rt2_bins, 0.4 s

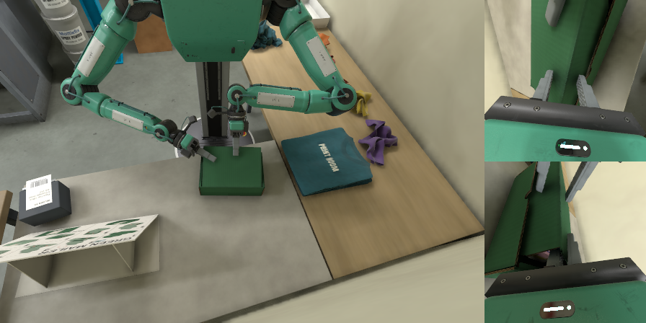R 495 -35 109, 55 81 -21, 34 1 94, 8. L 466 55 117, 59 -5 -81, -80 7 -59, 42. Base. Camera 957 -41 863, -50 13 -85, 13 99 8

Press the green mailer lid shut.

0 128 128 128 128 128 128 245 129 128 126 127 127 128 159 128 128 128
